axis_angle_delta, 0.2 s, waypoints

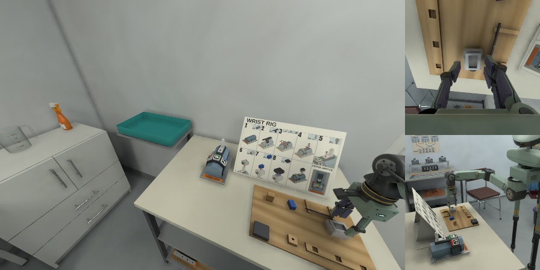R 626 -327 875, 0 0 -100, 99 11 0, 50. Base. Camera 239 33 1359, 79 31 -53, 37 -93 0

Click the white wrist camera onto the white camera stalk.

position: 0.0 0.0 -1.4
base: 0.0 0.0 0.0
